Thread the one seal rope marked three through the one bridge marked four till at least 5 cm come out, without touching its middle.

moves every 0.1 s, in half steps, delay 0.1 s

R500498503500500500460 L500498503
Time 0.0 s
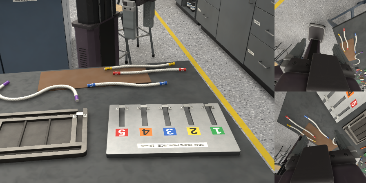C530 R501570450500600499453500412094e491457491 L558551533500600500453500412094e539447581

R503512511501490504460
R510536524504476513460
R519564535507462521490
R523586542509450528500
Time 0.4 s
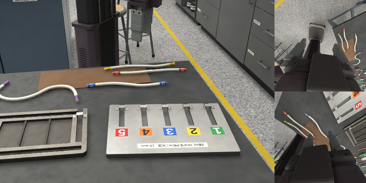C530 R503576453493600502464499407054e493459489 L558551533500600500453500412094e539447581

R523596539506444531500
R522602535502442533500
R516588527499450527500
R510566518497464520500
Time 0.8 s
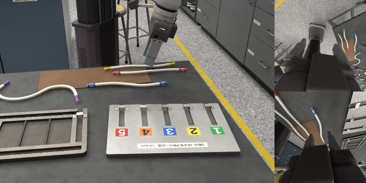C530 R508598461469595499505501400048e510476484 L559551533500600500453500412094e539447581

R504540510497478511500
R500516506
R499502504497498500500
hold
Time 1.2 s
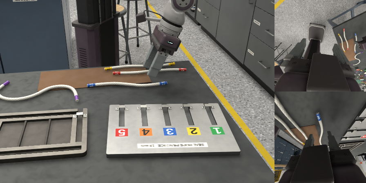C530 R509606462463592493519501402048e518487485 L558551533500600500453500412094e539446581

hold
hold
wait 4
R499496504
hold
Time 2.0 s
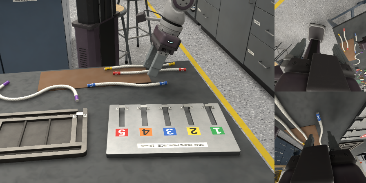C530 R509606462463593493519500402048e518487485 L558551533500600500453500412094e539447581

hold
R497500503500500500495
R493508499
R490516493
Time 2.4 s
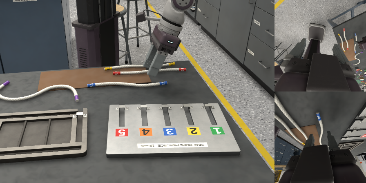C530 R509606462463593493519500402043e518487485 L558551533500600500453500412094e539447581

R489524492500500500495
R489528492
R493528496497500500495
R496526499
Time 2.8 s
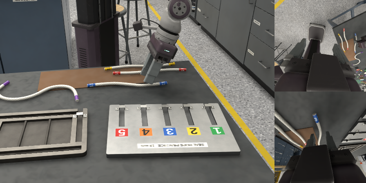C530 R507612460463592493519500402033e517492482 L558551533500600500453500412094e539447581

R499520501497500500495
R500512503
R500504503500500500495
hold
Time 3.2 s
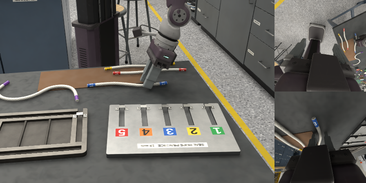C530 R507616460462592492519499402023e517496482 L558551533500600500453500412094e539446581

R497502500500500500495
hold
R497502497499500499495
hold
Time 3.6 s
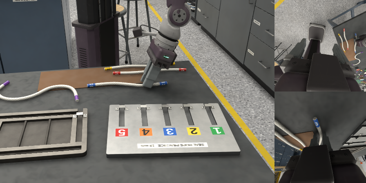C530 R507616461462592493519500402014e517496481 L559551533500600500453500412094e539447581

R497500500497500500496
hold
R499496504500500500497
hold
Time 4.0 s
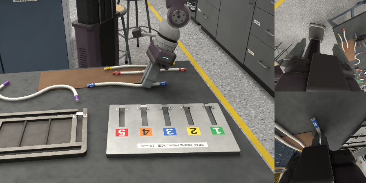C530 R506616460463592492519499402008e517497481 L558551533500600500453500412094e539447581

R500498503
hold
hold
hold
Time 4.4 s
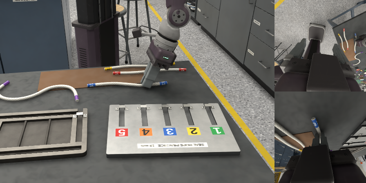C530 R506616460463592492519499402008e517497481 L558551533500600500453500412094e539447581

hold
hold
hold
hold
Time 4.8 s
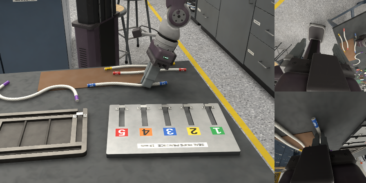C530 R507616460463592492519499402008e517497481 L558551533500600500453500412094e539447581

R499486501
R499472501500502500500
R497466500500520497500
R494464497500540492500
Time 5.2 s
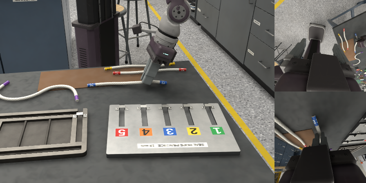C530 R506613460463593493516499401008e517494482 L558551533500600500453500412094e539447581

R493466496501554490500
R493470493500560489500
R493476490497562489500
R493482487497562489500
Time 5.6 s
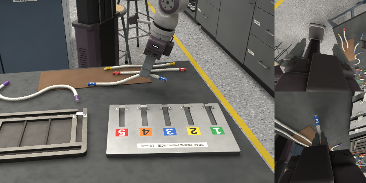C530 R505606458471595506475499403008e511487478 L558551533500600500453500412094e539447581

R494486486497560489500
R493490485496562490500
R494496483491562492500
R495498482491560492500
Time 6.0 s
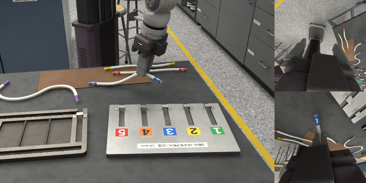C530 R504604454484598514433500426008e503485475 L558551533500600500453500412094e539447581

R497502480491560492500
R497506480490560493500
R500508483489560495500
R501510484489558497500
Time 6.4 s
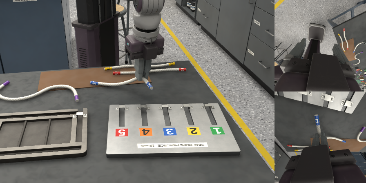C530 R503605449496599512407500464008e498485472 L558551533500600500453500412094e539447581

R501510487490548499500
R500508492493532499500
R500502497496516499500
R499498501497506500500
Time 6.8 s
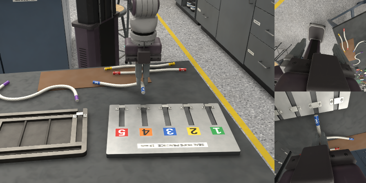C530 R503607446500600507400500495008e496487471 L558551533500600500453500412094e539447581

R500498503
hold
hold
hold
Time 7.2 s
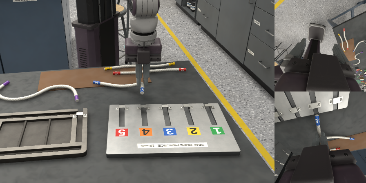C530 R503607446500600506400500497008e496487472 L558551533500600500453500412094e539447581

hold
hold
R501512501523502500500
R504526501542502499500
R504528499537500499500
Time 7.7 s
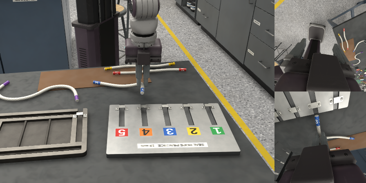C530 R504608446500599513400500497008e496490469 L558551533500600500453500412094e539447581

R501520496524500501500
R500510494513500501500
R500502489 L499498507
R498496476501500499500
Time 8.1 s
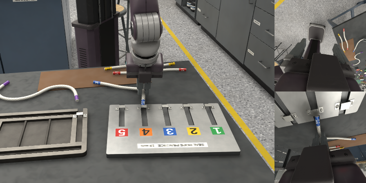C530 R504614445499594534400500497008e496502464 L558551533500600500453500412094e539446581

R498496465
R498496462
R498496465497500500500
R500498469492500500500
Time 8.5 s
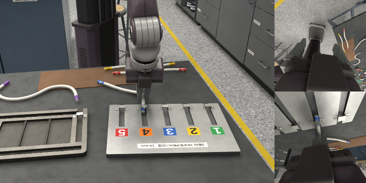C530 R504613438500594535400501497008e495507462 L558551533500600500453500412094e539447581

R500500475489500500500
R498498487
hold
hold
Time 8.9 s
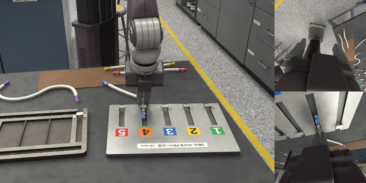C530 R504613432500595530400500497008e495508461 L558551533500600500453500412094e539446581

hold
hold
hold
R500496500500500500528
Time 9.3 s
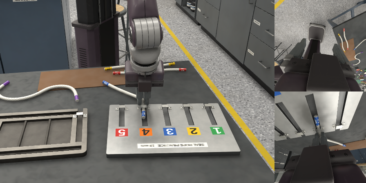C530 R504613432500595530400500497008e495508461 L558551533500600500453500412094e539447581

hold
R499498501
hold
R499498504497500500500
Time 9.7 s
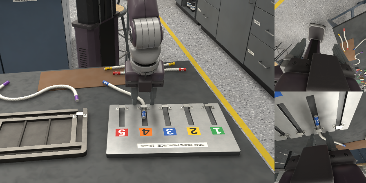C530 R504613432500595530400500497036e495508461 L558551533500600500453500412094e539446581

R499492501492500500500
R500486497484500499500
R501484487476500499500
R500486477470500499500
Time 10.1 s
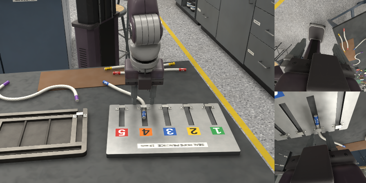C530 R504612431500597524400501497036e495504462 L558551533500600500453500412094e539446581

R499492466469500498500e501472504 Le500502497
R501496459472500498500
R502500460482500499500
R500500469
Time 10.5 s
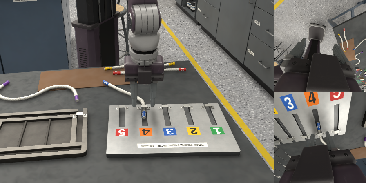C530 R504611424501600502400501497036e495498464 L558551533500600500453500412094e539447581

R500500483
R499498496
hold
hold
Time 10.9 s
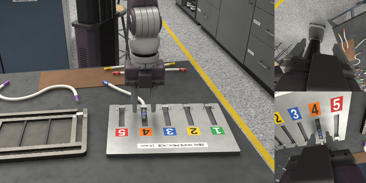C530 R504611419501600500400501497036e494500463 L558551533500600500453500412094e539446581

hold
hold
hold
R500506503499500501497
R500514506500500503496
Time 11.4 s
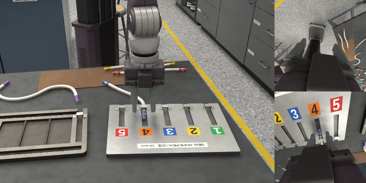C530 R504611419501600499400501497036e494500463 L558551533500600500453500412094e539447581

R500514506
R500510503500500500497
hold
R499500501499500499497
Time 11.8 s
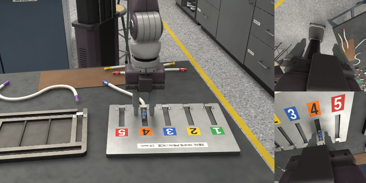C530 R504614419500600500400500497029e495503462 L558551533500600500453500412094e539446581

hold
R499500501500500500497
hold
R500500503500500500497
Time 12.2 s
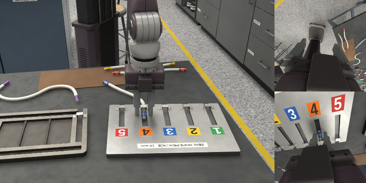C530 R504614419500600499400500497023e495503462 L558551533500600500453500412094e539447581

hold
R500500503500500500497
hold
R499500501500500500497
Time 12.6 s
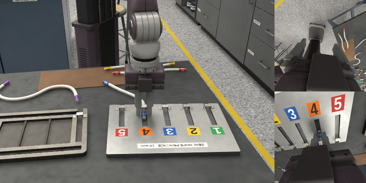C530 R504614419500600499400500497017e495503462 L558551533500600500453500412094e539447581

hold
R500500503500500500497
hold
R500500503500500500497
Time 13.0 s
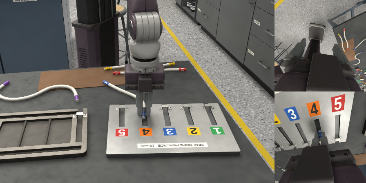C530 R504614419500600499400500497011e495503462 L558551533500600500453500412094e539447581

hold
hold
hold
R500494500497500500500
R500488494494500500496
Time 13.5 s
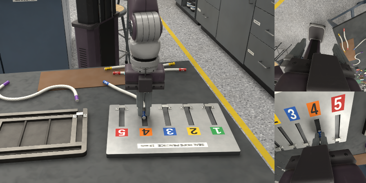C530 R504614419500600499400500497008e495503462 L558551533500600500453500412094e539447581

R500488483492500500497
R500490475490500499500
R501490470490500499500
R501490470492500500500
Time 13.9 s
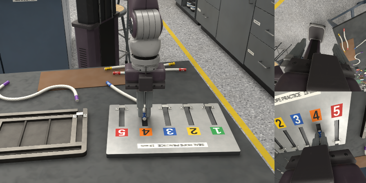C530 R504613415501600493400500497009e495502463 L558551533500600500453500412094e539447581

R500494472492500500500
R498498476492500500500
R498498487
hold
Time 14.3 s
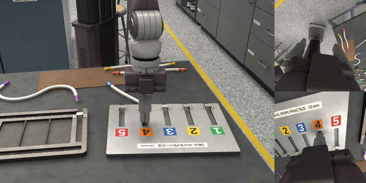C530 R504612408500599487400500497000e495503462 L558551533500600500453500412094e539446581

R500496503
hold
R500498506501500499536
R497496517508500500500
R498492528513500501500
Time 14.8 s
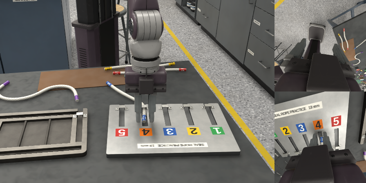C530 R504612409501599489400500497035e495503462 L558551533500600500453500412094e539446581

R499492530514500500500
R500494525514500500500
R499496516
hold
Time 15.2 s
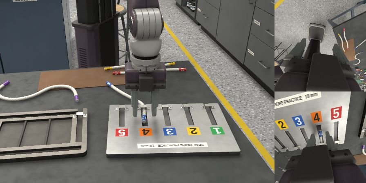C530 R504611414500600498400500497036e495503462 L558551533500600500453500412094e539446581

hold
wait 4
R497508506500500500497
R497516509503500500496
R497516506
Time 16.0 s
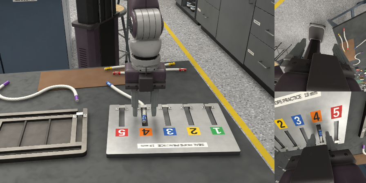C530 R504612415500600499400500497033e495503462 L558551533500600500453500412094e539446581

R499510501500500500497
R499504504
R499502504497500500497
R499502504500500500500
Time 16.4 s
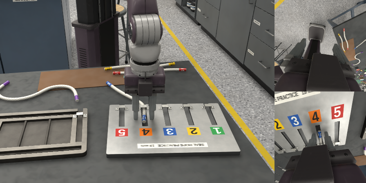C530 R504614415500600500400500497029e494506461 L558551533500600500453500412094e539446581

R500502503500500500497
R500502503500500500500
R500502503500500500497
hold
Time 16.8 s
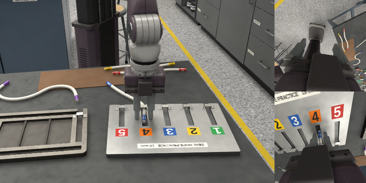C530 R504614415500600499400500497023e494505461 L558551533500600500453500412094e539447581

R499502504500500500497
hold
R499502504500500500497
hold
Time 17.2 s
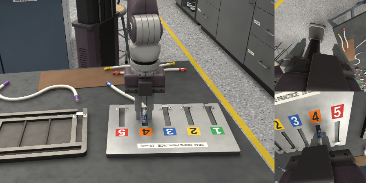C530 R504614415500600499400500497017e494505461 L558551533500600500453500412094e539447581

R500502503500500500497
hold
R500502503500500500497
hold
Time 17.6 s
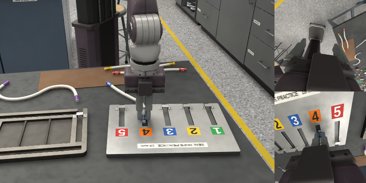C530 R504614415500600499400500497011e495505461 L558551533500600500453500412094e539447581

hold
hold
R500496500497500500500
R500490497494500500496
R500486489492500500500
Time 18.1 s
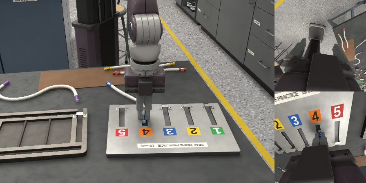C530 R504614415500600498400500497007e495505461 L558551533500600500453500412094e539447581

R500488486490500499500
R500490489490500499500
R498492490492500500500
R501494484492500500500
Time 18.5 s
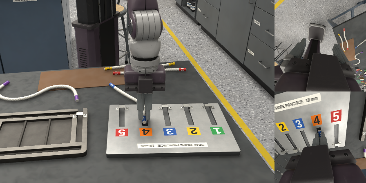C530 R504612412500600491400500497007e494503462 L558551533500600500453500412094e539446581

R501496479
R500498486497500500500
R499498499
hold
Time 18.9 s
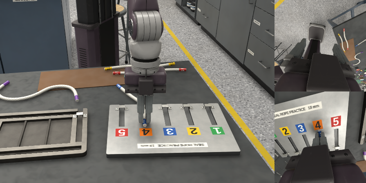C530 R504612408500599488400500497007e494504462 L558551533500600500453500412094e539446581

hold
hold
hold
hold
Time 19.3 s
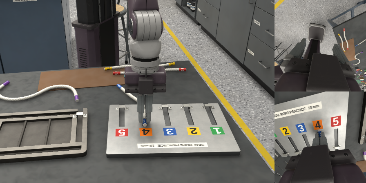C530 R504612408500599488400500497007e494504462 L558551533500600500453500412094e539446581

hold
hold
hold
hold
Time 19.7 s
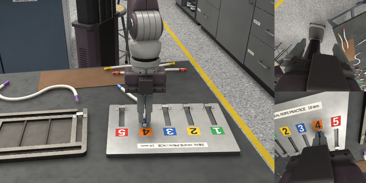C530 R504612408500599488400500497007e494504462 L558551533500600500453500412094e539446581

R499498501500500500517
hold
hold
R500496503
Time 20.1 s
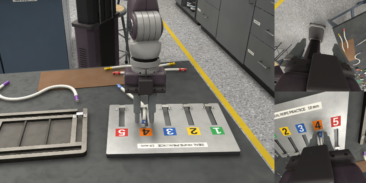C530 R504612408500599488400500497024e494504462 L558551533500600500453500412094e539446581

R500494503499500499521
R499476504
R497454509
R497430517
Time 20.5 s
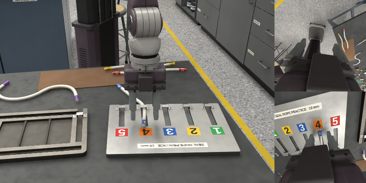C530 R504609408501599487400501497045e494502462 L558551533500600500453500412094e539447581

R499414527
R499404538
R498402548
R498420545
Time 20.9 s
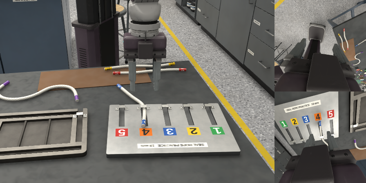C530 R504590415501599486400501497045e494485468 L558551533500600500453500412094e539447581

R498442540
R499468524
R499488510
hold
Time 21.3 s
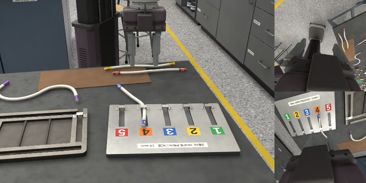C530 R504580421501599487400501497045e493472475 L558551533500600500453500412094e539447581

hold
hold
hold
hold
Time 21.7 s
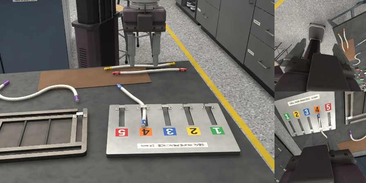C530 R503580421501599487400501497045e493472475 L558551533500600500453500412094e539447581

hold
hold
hold
hold
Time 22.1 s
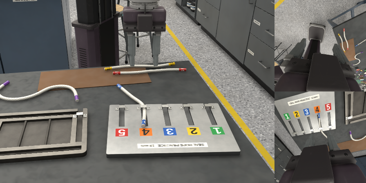C530 R504580421501599487400501497045e493472475 L558551533500600500453500412094e539447581

hold
hold
hold
